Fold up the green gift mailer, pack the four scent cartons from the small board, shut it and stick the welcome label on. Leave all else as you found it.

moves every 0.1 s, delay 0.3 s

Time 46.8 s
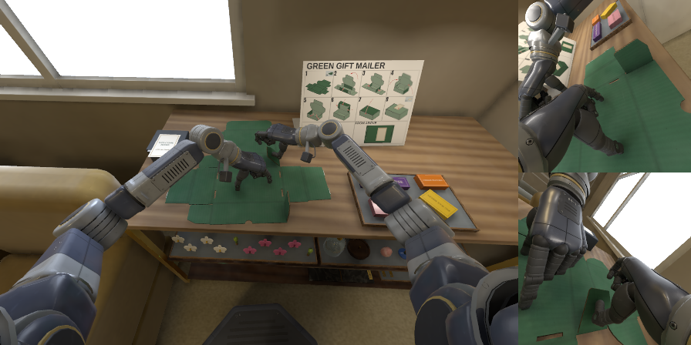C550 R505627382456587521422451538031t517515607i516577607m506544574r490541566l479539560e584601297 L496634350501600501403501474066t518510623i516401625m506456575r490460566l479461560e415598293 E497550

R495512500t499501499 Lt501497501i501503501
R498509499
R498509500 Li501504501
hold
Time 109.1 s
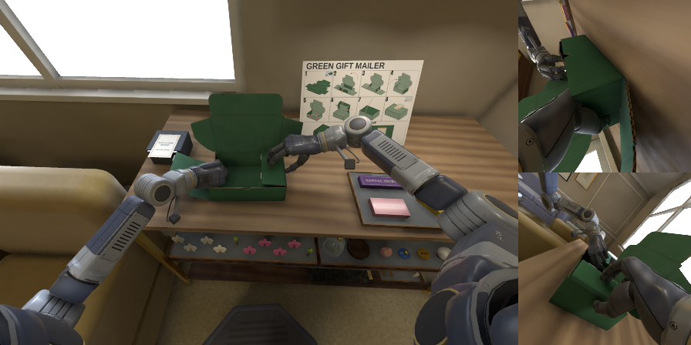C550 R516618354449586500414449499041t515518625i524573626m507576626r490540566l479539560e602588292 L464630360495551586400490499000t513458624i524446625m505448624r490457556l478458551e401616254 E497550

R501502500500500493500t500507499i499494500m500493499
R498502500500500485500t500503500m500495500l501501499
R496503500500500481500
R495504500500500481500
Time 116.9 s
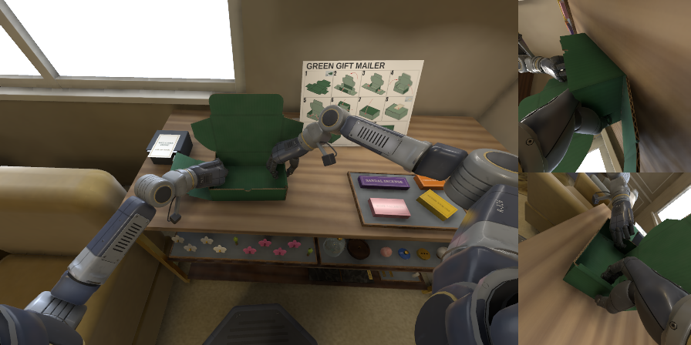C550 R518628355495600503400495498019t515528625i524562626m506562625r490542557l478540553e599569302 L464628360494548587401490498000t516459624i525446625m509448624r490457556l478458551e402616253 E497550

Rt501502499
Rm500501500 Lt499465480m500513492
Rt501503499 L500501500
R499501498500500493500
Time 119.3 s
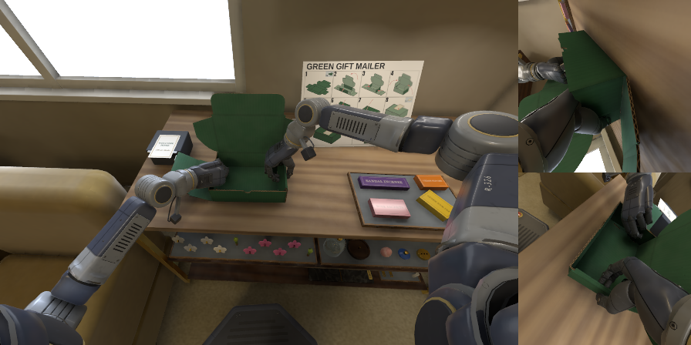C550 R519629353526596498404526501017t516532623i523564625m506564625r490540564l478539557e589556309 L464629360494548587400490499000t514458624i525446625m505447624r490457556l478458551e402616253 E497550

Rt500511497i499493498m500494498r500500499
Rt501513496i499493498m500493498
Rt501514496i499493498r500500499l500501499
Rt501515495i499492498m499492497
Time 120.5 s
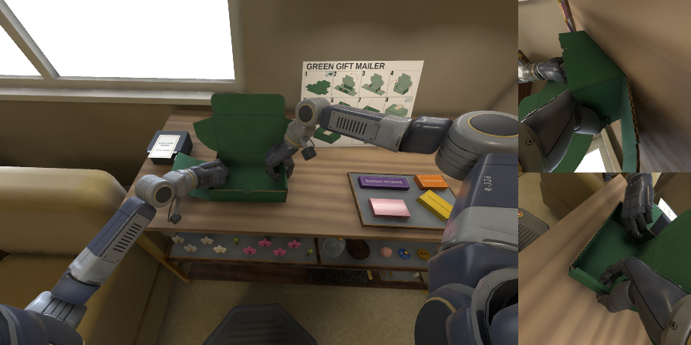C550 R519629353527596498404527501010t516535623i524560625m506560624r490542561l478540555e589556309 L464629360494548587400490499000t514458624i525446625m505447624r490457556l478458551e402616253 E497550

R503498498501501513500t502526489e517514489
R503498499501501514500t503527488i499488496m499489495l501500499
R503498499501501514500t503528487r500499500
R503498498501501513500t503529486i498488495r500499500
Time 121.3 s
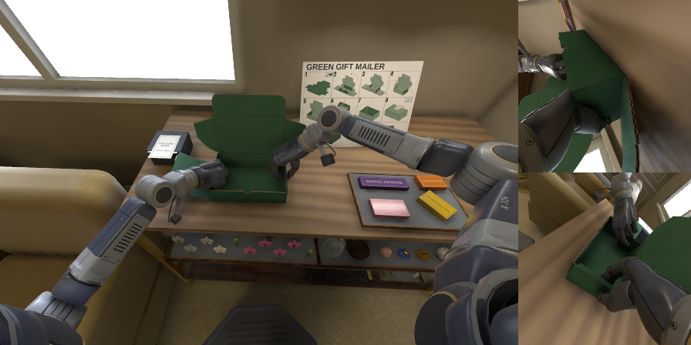C550 R520628352500600501400500501007t516535624i524558625m506557624r490543558l479540553e600567301 L464629360494548587400490499000t514459624i524446625m507447624r490457556l478458551e402617253 E497550

Rt504534482i498487494m500488494
Rt504535481i498487494
Rt504536481i497486494
R500499499t504536480m498487493
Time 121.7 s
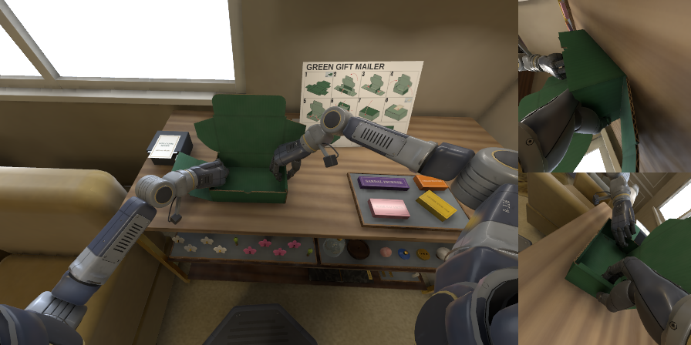C550 R520628352498600501400498501007t516535624i523557625m505557624r490543558l479541553e600568301 L464629360494548587400490499000t514459624i524446625m507447624r490457556l478458551e402617253 E497550

R501499499499501504500t504537479
R502499498500501508500t504538478i498485493r500499499l500500499
R502499498500501510500
R503499498499501511500t505539477i498484493m500486492r500499499e507516490
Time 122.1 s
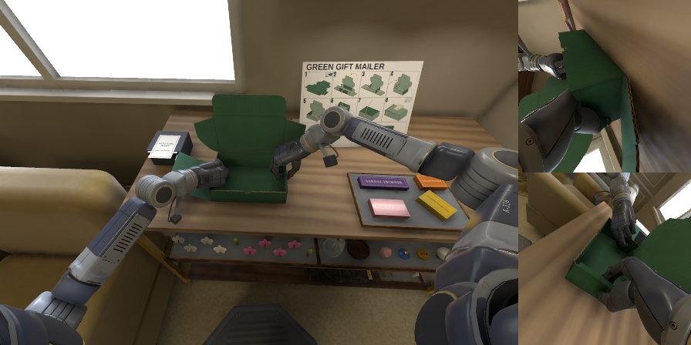C550 R520628352498600501400498501006t516536623i523557624m507557624r490543557l479541552e600568301 L464629360494548587400490499000t514459624i524446625m507447624r490457556l478458551e402617253 E497550

R503499498499502511500t505540476
R503499498499502512500t505541475i496484492m499485491
R503500498499501510500
R502500499499501506500
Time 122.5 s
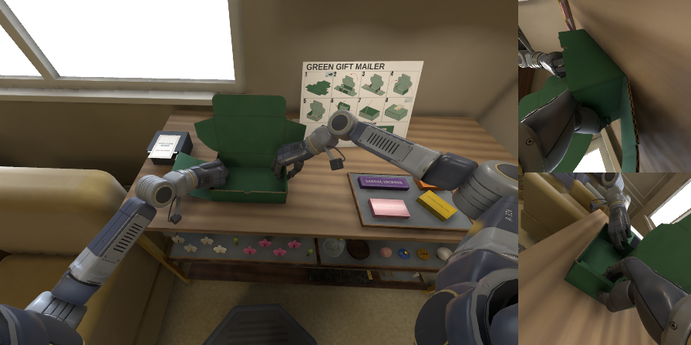C550 R520628352486599501401486501005t516536623i524556624m506556624r490544557l478541551e603573297 L464629360494548587400490499000t513459624i524446625m507447624r490457556l478458551e402616253 E497550

R501500500
hold
hold
R500502499499502494500
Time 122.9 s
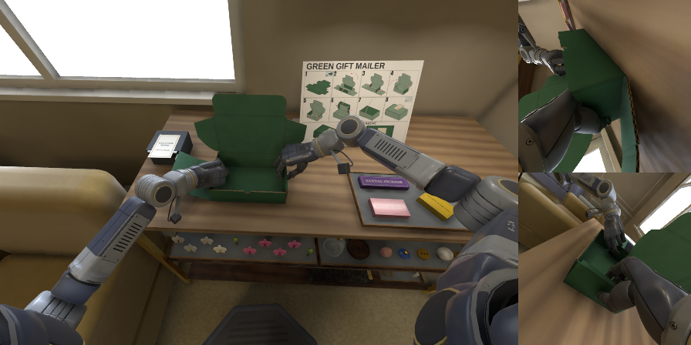C550 R520627351475597502403475501005t515536623i520556624m500555624r490545557l478541551e605578293 L464629360494548587400490499000t513459624i524446625m507447624r490457556l478458551e402616253 E497550

R498504499498502487500
R497506498498502484500e490472518
R497508498498502485500t504540475m504487492
R498512498
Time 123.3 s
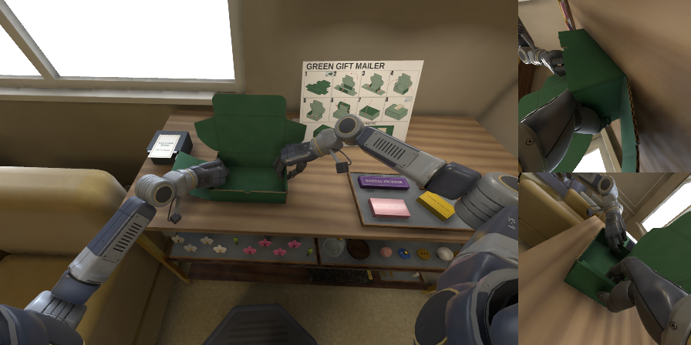C550 R520628352482598502402482502003t515537623i520555624m501555624r490544557l478541551e605576294 L464629361494548587400490499000t513459624i524446625m507447624r490457556l478458551e402616254 E497550

R500516498499501499500
R501516498t507539477i500484492m503485492 Lt498465480i497512495m498514492
R501516498498500500500
hold
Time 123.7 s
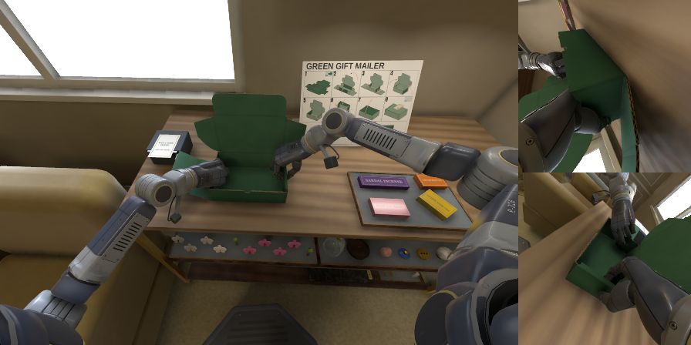C550 R520628352497600502400497504003t514537623i520554623m503555622r490543554l478541551e602566301 L464629361494548587400490499000t513459624i524446625m507447624r490457556l478458551e402616254 E497550

Lm503512494
Rt506537479i500486493m504488493r500500501l500501500
R501518498497500501500t505530485i501489496m504491496
R502520498498500503500t503523490i502493498m503494497
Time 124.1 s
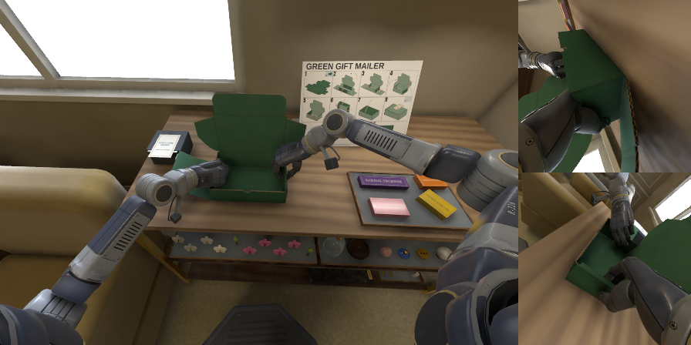C550 R520628352496600503400496504003t515536623i520554623m501554622r490543554l478541551e602567300 L464629361494549587401490499000t512458624i524446625m501447624r490457556l478458551e402616255 E497550

R502520497t503520493i501496499m501496499
Rt502517494i500498499m501498499 Lm501513492
Rt502515495m501499499
Rt501514496i500499500m501499500
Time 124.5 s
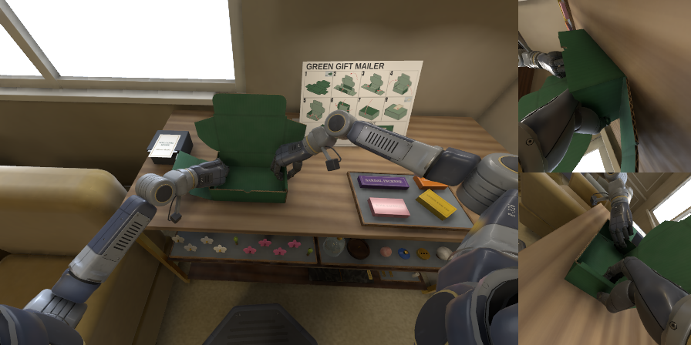C550 R520628353493600504400493503004t515535623i523554623m505554622r490544554l478542551e603569300 L464629361494549587401490499000t512458624i524446625m504446625r490457556l478458551e402616255 E497550

Rt501512497i500500501m500500501
R502520497t501509498i500501501m500501501
R502522497t501507498i500502500m500502500
R503524497t501506498i500502500m500503500 Li497513494m504513493
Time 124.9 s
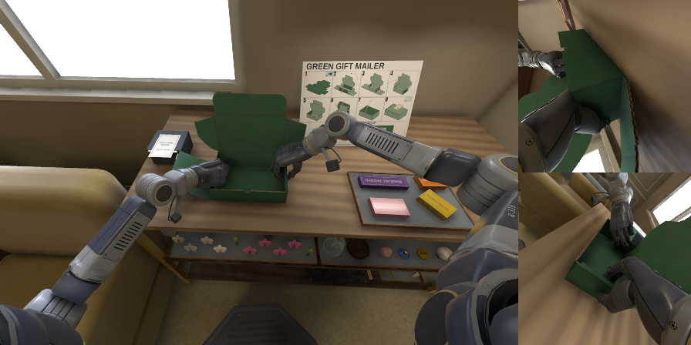C550 R520628353493600504400493503006t515534624i523555623m506555623r490544554l478542551e603569299 L464629361494549587401490499000t512458624i524446625m501447624r490457556l478458551e402616255 E497550

R503525497t500506499i501502501m500502501r500499503l501499501
R504525497t500506499i501502501m500502501r500499504
Rt500506499r500499505l501499502
Ri500501500r500499506l501499502
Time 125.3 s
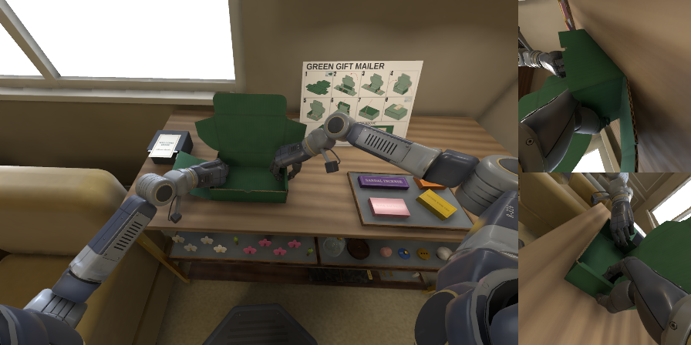C550 R519629353493600505400493503010t515531624i523557624m506557623r490543553l478542551e603570299 L464629361494549587401490499000t512458624i524446625m502447624r490457556l478458551e402616255 E497550

R505524496494500500500t500506499r500499507l501499502
hold
Rl501500502
Rr500499508
hold
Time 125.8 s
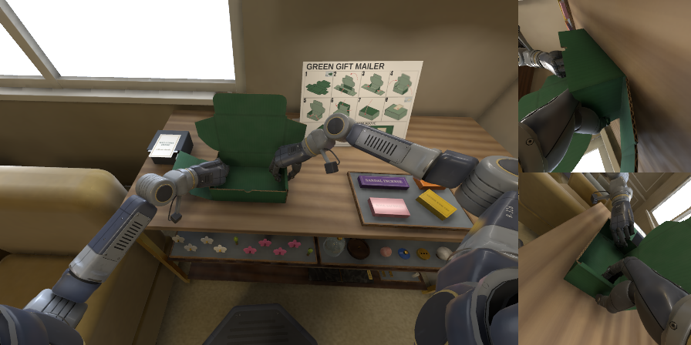C550 R519629353493600505400492503013t515530625i523558625m506559624r490542553l478540553e603570300 L464629361494549587401490498000t512458624i524446625m503446624r490457556l478458551e402616255 E497550

Rm500501500l500500501
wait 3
Lt498466480i496514494m502514493
Rr499501506
R503518497494500498500t500504499i500502500m500501500r500499508
R501509497t500500499i500505501m500504501l501499502e495497505 Li498516493m504515492
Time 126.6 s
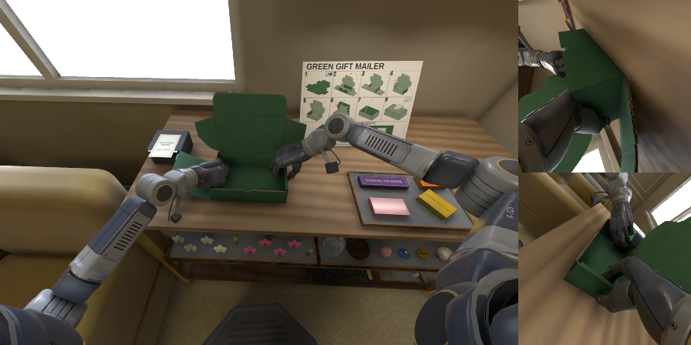C550 R519629353492600505400492503013t515531625i523558625m506559624r490542553l478540555e603571299 L464629361494549587401490498000t512458624i524446625m503446624r490457556l478458551e402616255 E497550

R498500497495500498500t500496500i500508501m500507501r500497509l501498503
R495492497496500497500t500495500m500507501r500499510
R495490498m500504500r499500508l500500502 Lt498464480i495511496m500512494
hold
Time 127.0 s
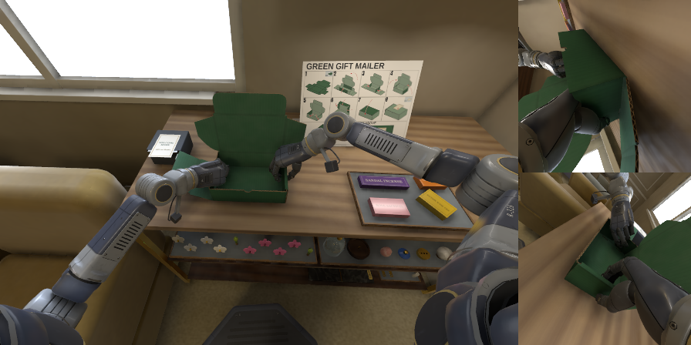C550 R519629352494600504400494503015t515531624i523561625m506561625r490542555l478540556e603569299 L464629361494549587401490499000t511458624i524446625m502447624r490457556l478458551e402616255 E497550

Rr500500502
Li496513494m502513493
hold
hold
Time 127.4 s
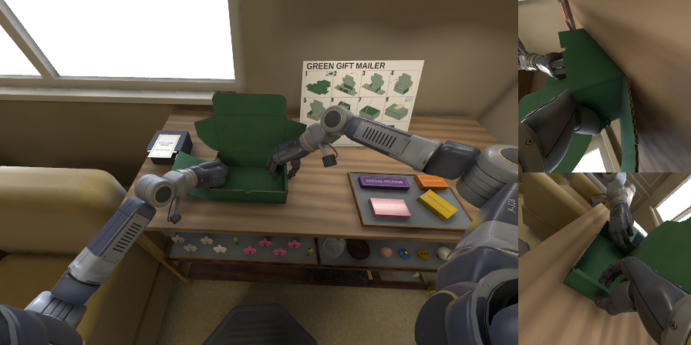C550 R518626351497600501400497504026t515526625i523567626m506567625r490540566l479539559e601566300 L464629360494548587400490499000t512459624i525447625m503448624r490457556l478458551e402616253 E497550

hold
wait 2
R501481499500501501500t500495500i500506500m500506500
R500464498500503502500t500487500i500514500m500514500e505484497
R492465498500505501500t500484500i500516500m500516500e502479500 L500500499
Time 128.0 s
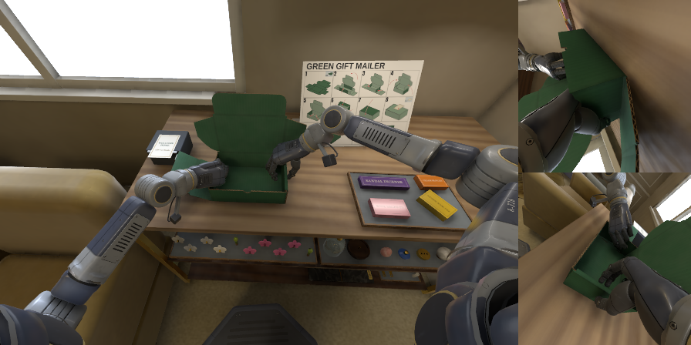C550 R518626351496600500400496504026t515526625i523567626m506567625r490540567l479539559e601566300 L464629360494549587401490499000t512459624i525447625m502448624r490457556l478458551e402616253 E497550

R481477498500508500500e494480506
R468492498499510498500e483481514
R461505498499511496500
R467522498500509496500
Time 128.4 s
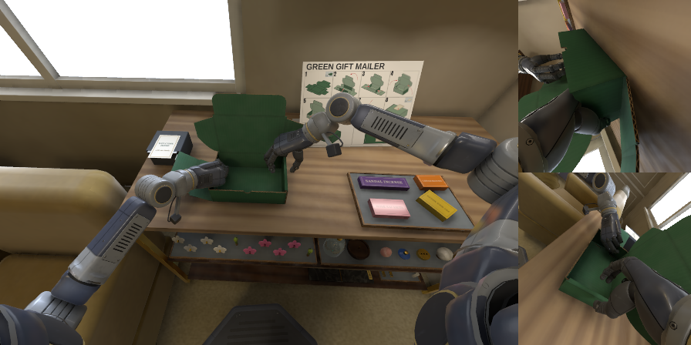C550 R517615351495600501400495508050t515515625i523579626m506580625r490540567l479539559e602560300 L463629360494548587401490499000t512459624i525447625m502448624r490457556l478458551e402616253 E497550

R479535499500505498500 Lt499464480i495514494m503514492
R490543499500502500500e489519508
R496543499e492520505
R499536499
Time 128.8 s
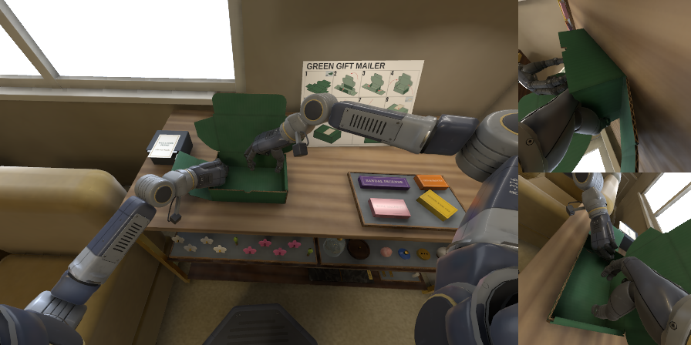C550 R503617350500600500403500522060t515509625i523584626m506584625r490540567l479539559e594553306 L464629360494549587400490499000t512459624i525447625m502448624r490457556l478458551e402616253 E497550

R500526499501500500500
R501514499 Li496515493
Rt500503500
R503514499
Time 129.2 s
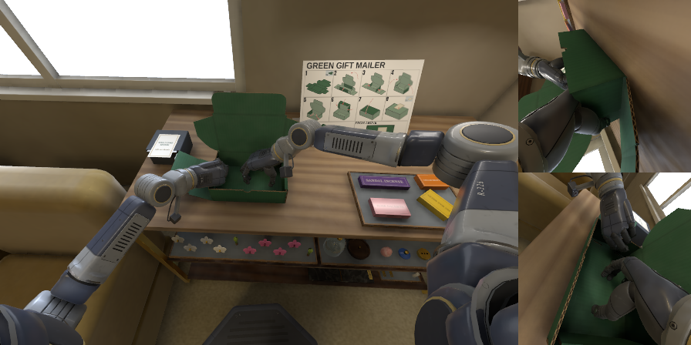C550 R500634350500600499403500524060t515509625i524584626m506584625r490540567l479539559e590561309 L464629360494549587401490499000t511459624i524447625m502448624r490457556l478458551e402616254 E497550

Ri500502500
Rt500504501 Lt499472486i499512494m503512493
Rt500505501 L500498499499501499500t499490496i500504498m502504498
L500497498496502497500t500501500i500499500m500499500
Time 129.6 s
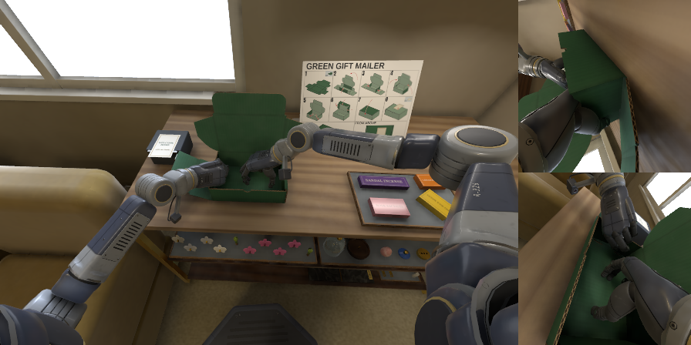C550 R499634351499600500403499525062t515507624i524583625m506584625r490540567l479539559e590562310 L464629361494549587401490499000t511459624i522447625m502448624r490457556l478458551e402616255 E497550

Rt500506500m500501501 L501496497495503496500t500502500i499498500m500498500
Ri500503500 L502494496494503496500t500503500i499497500m499497500
Rt500507500 L501489493492502496500t500503500i500496500m499496500
L500483489490501496500t502512500i501488501m501487501r500502503l500502503
